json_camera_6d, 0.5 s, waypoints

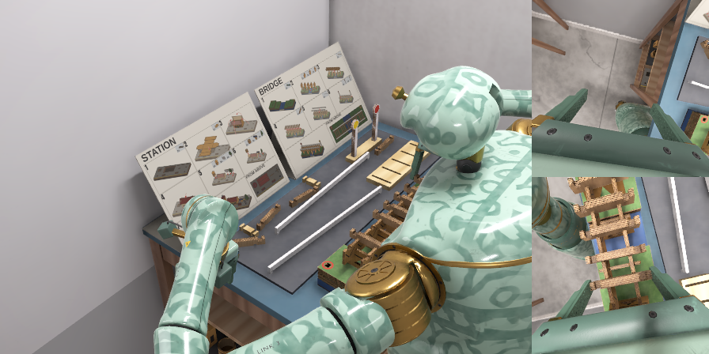R 407 14 1476, -18 91 36, -73 -37 58, 98. L -112 219 1126, -10 72 69, 66 -47 59, 110. Base. Camera 1037, -5 -81 -59
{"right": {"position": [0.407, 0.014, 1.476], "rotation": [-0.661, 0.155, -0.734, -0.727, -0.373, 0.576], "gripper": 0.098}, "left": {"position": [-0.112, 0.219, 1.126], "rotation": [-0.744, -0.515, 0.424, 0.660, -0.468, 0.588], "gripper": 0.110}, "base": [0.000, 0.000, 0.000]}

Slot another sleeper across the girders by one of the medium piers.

{"right": {"position": [0.405, 0.018, 1.478], "rotation": [-0.661, 0.155, -0.734, -0.727, -0.373, 0.576], "gripper": 0.093}, "left": {"position": [-0.113, 0.220, 1.126], "rotation": [-0.744, -0.515, 0.424, 0.659, -0.469, 0.588], "gripper": 0.110}, "base": [0.000, 0.000, 0.000]}
